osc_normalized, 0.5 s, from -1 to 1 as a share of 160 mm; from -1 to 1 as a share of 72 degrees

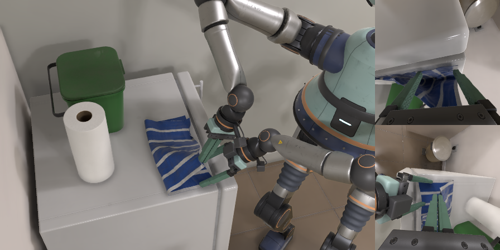R 435 -265 108, 33 -22 -92, 76 -52 40, 2. L 418 -275 19, 52 -60 -61, 76 65 0, 80. Camera 1081 198 1113, -53 -42 -74, -64 77 1

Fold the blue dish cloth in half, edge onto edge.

[0.000, 0.000, 0.000, 0.000, 0.000, 0.000, 0.98, -0.144, 0.182, 0.100, 0.000, 0.000, 0.000, -1.00]
